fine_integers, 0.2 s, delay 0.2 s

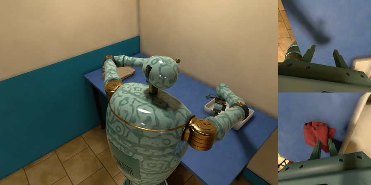R 556 -183 851, -28 -4 -96, 95 13 -28, 24. L 425 222 1002, 8 -5 -100, 87 -49 9, 60. Base. Camera -451 -370 1778, 61 52 -61, 63 -78 -4
55580,-18297,85065,-19243,-22170,3204,2378,42500,22151,100167,26451,15456,656,5971,0,0,0

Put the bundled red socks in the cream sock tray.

55662,-18294,87774,-19197,-23175,2248,2378,42491,22172,100161,26451,15456,656,5971,-2,-3,0
